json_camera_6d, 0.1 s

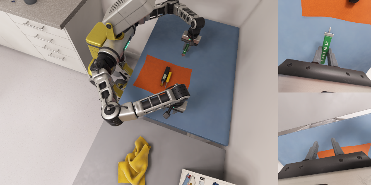R 159 93 782, -3 43 90, -93 -33 13, 44. L 328 -305 1030, -3 43 90, -89 -43 17, 19. Base. Camera 1719, 3 -44 -90
{"right": {"position": [0.159, 0.093, 0.782], "rotation": [-0.355, 0.837, -0.417, -0.934, -0.334, 0.126], "gripper": 0.044}, "left": {"position": [0.328, -0.305, 1.030], "rotation": [-0.461, 0.793, -0.398, -0.887, -0.429, 0.173], "gripper": 0.019}, "base": [0.000, 0.000, 0.000]}

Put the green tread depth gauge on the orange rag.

{"right": {"position": [0.159, 0.093, 0.782], "rotation": [-0.355, 0.837, -0.416, -0.934, -0.334, 0.126], "gripper": 0.044}, "left": {"position": [0.298, -0.272, 1.009], "rotation": [-0.437, 0.800, -0.410, -0.899, -0.407, 0.165], "gripper": 0.000}, "base": [0.000, 0.000, 0.000]}
